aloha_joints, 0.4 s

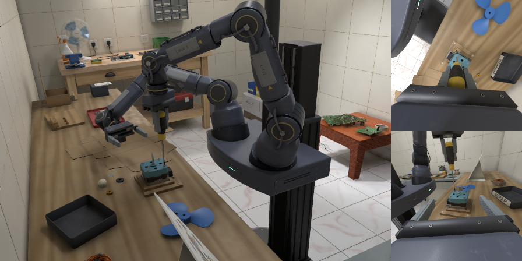R joints 46 63 35 73 21 93 56, 468 -208 131, -26 96 -7, 97 26 0, 110. L joints -45 32 -8 91 -12 69 161, 402 -24 230, 0 0 -100, 89 46 0, 29. Torso joints 500. Base. Camera 727 977 640, -38 -84 -38, -90 43 -5
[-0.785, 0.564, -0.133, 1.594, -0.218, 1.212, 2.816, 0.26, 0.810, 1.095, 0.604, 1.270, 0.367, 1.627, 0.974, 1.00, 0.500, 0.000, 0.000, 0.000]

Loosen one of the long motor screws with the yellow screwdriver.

[-0.789, 0.556, -0.133, 1.582, -0.217, 1.232, 2.812, 0.00, 0.810, 1.094, 0.604, 1.271, 0.367, 1.626, 0.974, 1.00, 0.499, 0.000, 0.000, 0.000]
